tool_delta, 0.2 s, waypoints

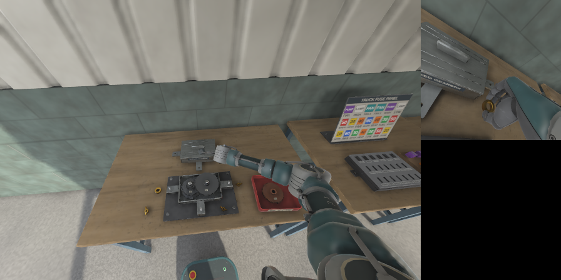R 59 694 491, 1 100 4, 17 -4 98, 24, tips 15 26 124, 21 64 125, 4 65 126, -12 59 122, -28 61 109. Base. Head -8 47. Camera 1568, 0 73 68, 100 0 0

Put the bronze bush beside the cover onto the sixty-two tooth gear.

R508474463500500495485t501520494i499487496m501492497r500500500l500500500 B500500500
